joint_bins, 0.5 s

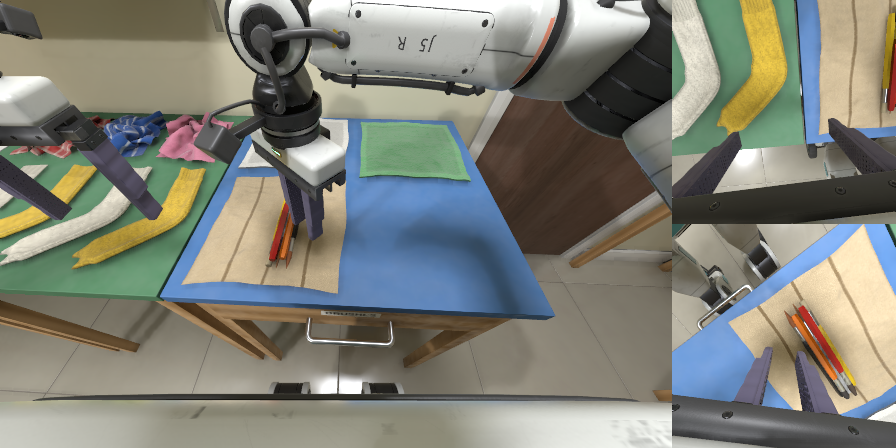R joints 104 5 -88 92 -77 93 -46, 386 50 874, 1 0 -100, 72 69 0, 34. L joints -19 120 33 114 120 -88 37, 370 340 928, 0 0 -100, 0 -100 0, 128. Torso joints 215. Base. Head 0 52. Camera 145 0 1177, 62 0 -78, 0 -100 0

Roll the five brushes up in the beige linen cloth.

134 142 125 159 134 122 213 74 128 128 128 128 128 128 128 255 128 128 128 128 128 128
